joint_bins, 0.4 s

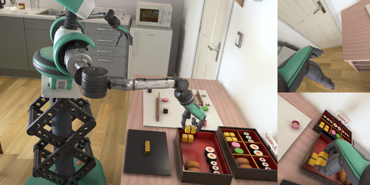R joints 91 90 -88 93 75 -59 31, 483 -543 87, -11 5 -99, 91 -40 -12, 28, tips 15 16 124, 15 74 125, 7 43 68, -10 41 61, -22 40 55. L joints 65 96 -42 132 75 -75 50, 423 338 211, 0 0 -100, -98 -18 0, 96, tips 15 12 123, 21 -106 124, 4 -106 125, -13 -107 122, -28 -104 102. Torso joints 252. Base. Camera -73 -1354 689, 32 85 -43, 95 -32 7

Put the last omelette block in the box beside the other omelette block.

126 130 130 118 136 132 109 34 128 128 128 128 128 128 128 128 128 128 128 128 128 128 128 128 128 128 128 128 128 128 255 128 128 128 128 128 128 128 128 128 128 128 128 128 128 128 128 128 128 128
